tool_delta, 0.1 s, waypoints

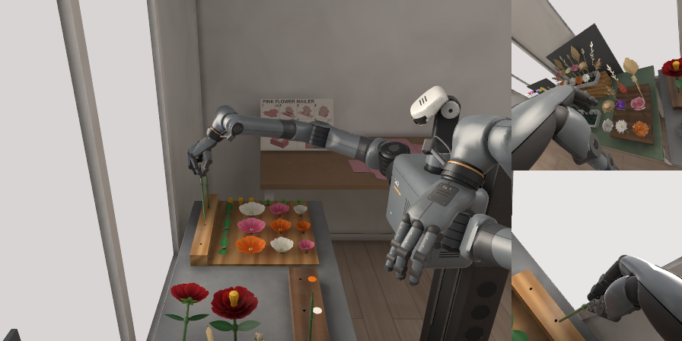R -199 648 1375, 0 100 0, -97 1 -26, 0, tips 16 38 124, 24 50 125, 6 52 124, -13 41 61. L 274 438 599, 0 100 0, 80 1 60, 96, tips 17 13 122, 29 -106 123, 6 -107 125, -18 -107 121. Base. Camera 910, 0 42 91, 100 1 0

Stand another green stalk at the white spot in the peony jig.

R500500500499500500501t501504499i500497499m500498499r500499501 L500499500500500500500 B500500500
